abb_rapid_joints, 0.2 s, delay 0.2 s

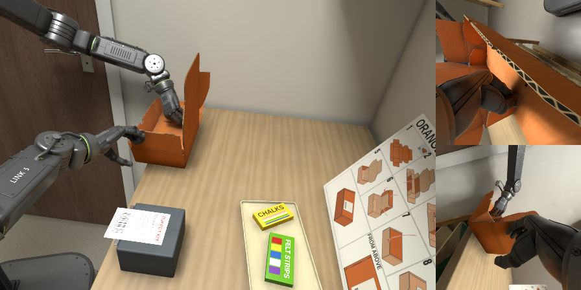R joints 29 42 -79 115 -32 -35 41, 437 -19 949, 68 10 -72, 32 85 42, 49, tips 13 8 105, 18 70 105, 3 70 105, -11 72 102, -23 73 92. L joints 36 35 -47 61 92 -47 -130, 595 228 867, 66 -3 -75, 26 95 19, 0, tips 14 -31 104, 18 -41 105, 4 -40 103, -10 -38 101, -23 -40 92. Torso joints 863. Base. Camera 482 -645 1442, 21 77 -60, 97 -21 7
T_ROB_R: MoveAbsJ [29.1,41.5,-78.5,115.5,-31.7,-35.1,41.4], vmax, fine, tool0;
T_ROB_R: g_MoveTo 49.4;
T_ROB_R: Set_thumb [12.6,8.2,104.6];
T_ROB_R: Set_index [17.5,70.2,105.5];
T_ROB_R: Set_middle [3.1,70.1,105.4];
T_ROB_R: Set_ring [-10.7,71.6,101.5];
T_ROB_R: Set_little [-23.1,72.9,92.0];
T_ROB_L: MoveAbsJ [36.1,35.0,-46.7,60.6,92.1,-47.5,-129.7], vmax, fine, tool0;
T_ROB_L: g_MoveTo 0.0;
T_ROB_L: Set_thumb [14.3,-30.9,104.0];
T_ROB_L: Set_index [17.7,-40.8,105.0];
T_ROB_L: Set_middle [3.6,-39.6,103.4];
T_ROB_L: Set_ring [-9.5,-37.9,100.5];
T_ROB_L: Set_little [-22.6,-39.9,91.9];
Set_torso [862.8];
Set_base [0.0,0.0,0.0];

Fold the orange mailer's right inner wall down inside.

T_ROB_R: MoveAbsJ [44.7,36.1,-84.9,104.0,-15.9,-20.0,38.3], vmax, fine, tool0;
T_ROB_R: g_MoveTo 50.3;
T_ROB_R: Set_thumb [12.7,8.1,104.6];
T_ROB_R: Set_index [17.5,70.3,105.5];
T_ROB_R: Set_middle [3.1,70.5,105.4];
T_ROB_R: Set_ring [-10.7,70.6,102.5];
T_ROB_L: MoveAbsJ [36.4,34.0,-46.8,58.4,92.4,-47.9,-131.0], vmax, fine, tool0;
T_ROB_L: Set_thumb [17.2,-63.2,85.9];
T_ROB_L: Set_index [14.9,-22.4,95.1];
T_ROB_L: Set_middle [4.3,-33.5,100.3];
T_ROB_L: Set_ring [-9.3,-36.4,99.8];
T_ROB_L: Set_little [-22.7,-39.9,91.9];
Set_base [0.1,-0.1,0.0];
